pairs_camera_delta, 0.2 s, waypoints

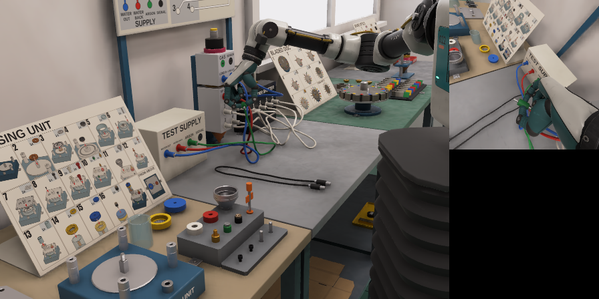R 55 -116 1361, 25 96 8, -97 25 1, 3, tips 19 34 106, 19 58 108, 7 46 62, -10 43 56, -22 43 50. Base. Camera 548, -4 -94 -34

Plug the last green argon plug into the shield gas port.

position x=-5 y=-7 z=+5 rotation rx=+1.2 ry=+5.6 rz=+1.3 grip=-3 thumb thumb_x=+1 thumb_y=+10 thumb_z=-5 index index_x=+2 index_y=-10 index_z=-6 middle middle_x=+0 middle_y=+0 middle_z=+0 ring ring_x=+0 ring_y=+0 ring_z=+0 little little_x=+0 little_y=+0 little_z=+0 | base forward=+0 left=+0 turn_left=+0.0
